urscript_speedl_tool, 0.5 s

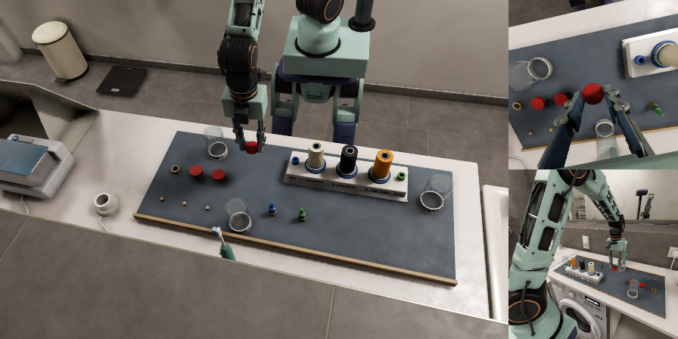R -80 763 631, -1 100 -1, 98 1 -19, 36. Base. Camera 914, -8 81 58, 100 9 0

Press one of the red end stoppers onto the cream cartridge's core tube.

speedl(in_tool([0.022, 0.230, -0.066, 0.00, 0.00, 0.00]), a=5)
rq_move(207)
set_base([0.000, 0.000, 0.000])
